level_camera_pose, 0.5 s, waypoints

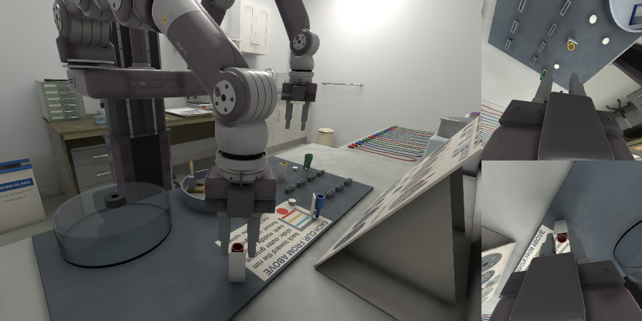R 4 246 296, -1 100 0, -100 -1 0, 30. L 171 133 702, 0 100 0, -95 0 31, 34. Base. Camera 1129, 1 34 94, 100 -3 0
R501561324499600500400499500030 L543533425500600500405500531034 B500500500

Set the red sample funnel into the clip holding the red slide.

R501559325499600500400499497014
